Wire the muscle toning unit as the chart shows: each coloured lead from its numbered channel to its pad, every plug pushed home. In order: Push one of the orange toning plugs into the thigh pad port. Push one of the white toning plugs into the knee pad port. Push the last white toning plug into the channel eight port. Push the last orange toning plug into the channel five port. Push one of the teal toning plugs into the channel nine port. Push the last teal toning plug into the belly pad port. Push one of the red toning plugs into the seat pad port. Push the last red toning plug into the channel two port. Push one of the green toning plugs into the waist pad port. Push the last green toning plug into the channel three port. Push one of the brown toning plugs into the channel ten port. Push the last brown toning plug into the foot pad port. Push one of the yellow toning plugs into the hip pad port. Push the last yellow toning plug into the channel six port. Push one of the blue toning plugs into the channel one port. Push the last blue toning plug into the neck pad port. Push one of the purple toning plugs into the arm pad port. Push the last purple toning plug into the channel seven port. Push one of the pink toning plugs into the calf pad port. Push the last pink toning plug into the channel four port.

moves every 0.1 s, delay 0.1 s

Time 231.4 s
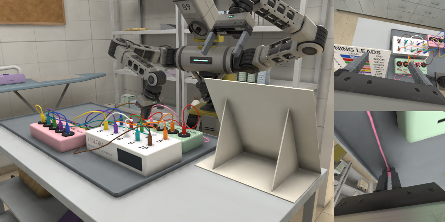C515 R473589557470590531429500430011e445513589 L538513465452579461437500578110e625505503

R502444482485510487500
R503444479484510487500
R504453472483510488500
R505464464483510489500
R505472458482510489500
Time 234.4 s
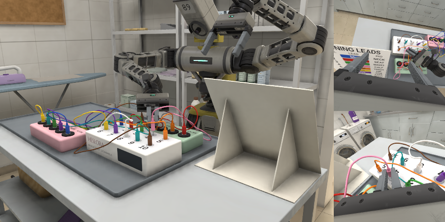C515 R488568470502545411400500497011e451530580 L538513465452579461437500578110e625506503

R499511499
R500514500
R500516500502500500500
R499517500503501500500e503502497
R499518501
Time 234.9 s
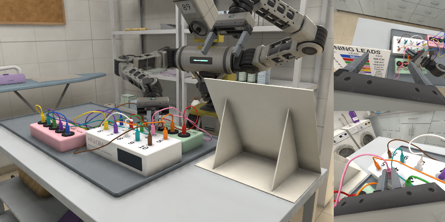C515 R488571470502544410400500498011e451533580 L538513466452579461437500578110e625505503

R499514502
R500508501
R500502500502499500500
R501499500501499500500
R500497500
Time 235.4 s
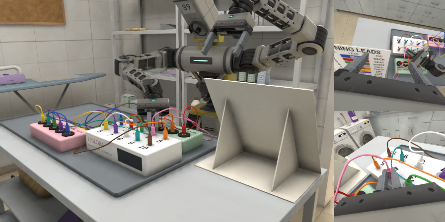C515 R488572469502545410400500498011e451533580 L538513466452579461437500578110e625506503

hold
hold
hold
R500504501500500500500
R499510501501500500500
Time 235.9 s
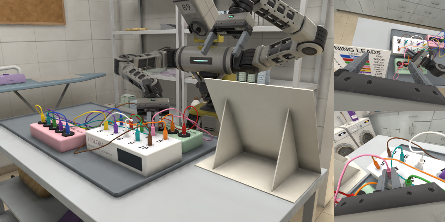C515 R488572469502546411400500498011e451532579 L538513465452579461437500578110e625506503

R499513502
hold
R500508501
R500503500502500500510
R500501500501500500500
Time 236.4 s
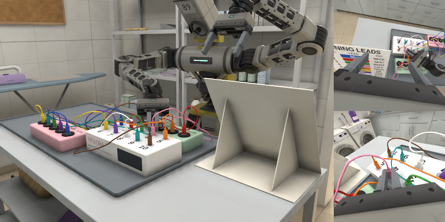C515 R488572469502544410400500497011e451533580 L538513466452579461437500578110e625506503

hold
hold
R500500502
R500495509e494494506
R500487517500501500500e490487510
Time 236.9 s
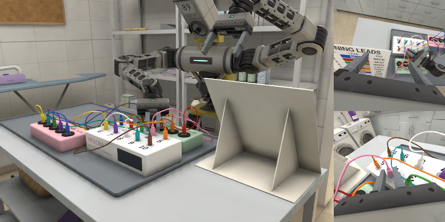C515 R488572470502545411400500497021e451533580 L538513465452579461437500578110e625506503

R496474521502503500500e488478513 Le500499500
R492463522504505500500e490470513
R485459525505507500500e490465516
R479462528506509499500e490465520
R471469534507510499500e488470526
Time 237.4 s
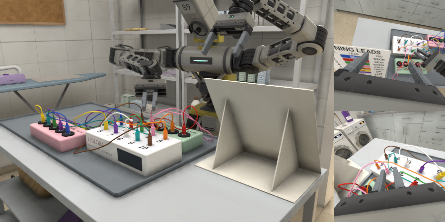C515 R483556482495549413400500506021e445521587 L538513465452579461437500578110e625506503

R467476539507510499500e485476534
R464480542507510499500
R463482543507510498500
R462484545507510498500
R461486546507510498500e490490543
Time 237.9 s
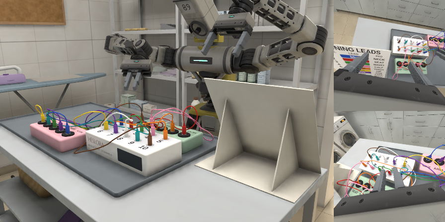C515 R465544503481560422403500524021e438509604 L538513465452579461437500578110e625506503

R461486546507510498500e492491544
R461486546507510498500e494495543
R461486546507510497500e496499542
R461486546507510497500e498501540
R461485546506510497500e500503538
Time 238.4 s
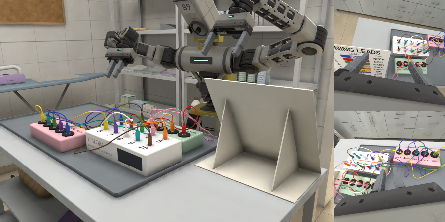C515 R444536527471569434409500541021e433506627 L538513465452579461437500578110e625506503

R461485546506510497500e501504536
R461487546506510497500e503504532
R463489543506510496500
R473497531505508497500
R485504517503506498500
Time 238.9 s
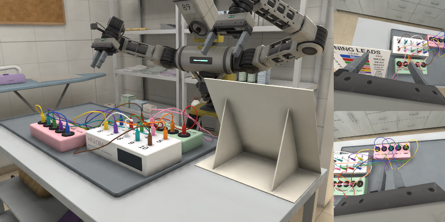C515 R425529550465577447417501556021e433508646 L538513466452579461437500578110e625505503

R494506506502503499500
hold
hold
R500500500
hold
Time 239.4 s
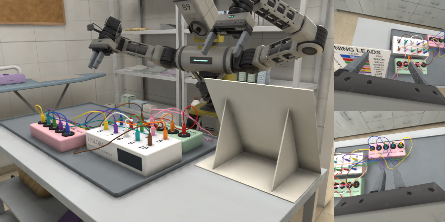C515 R422531553464579450419500559021e433510648 L538513465452579461437500578110e625505503

hold
hold
hold
hold
hold
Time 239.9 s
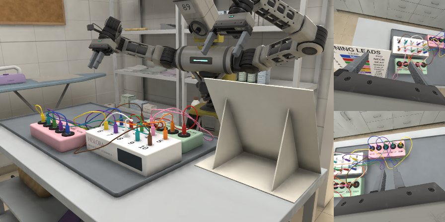C515 R422531553464579450419500559021e433510648 L538513465452579461437500578110e625505503

done
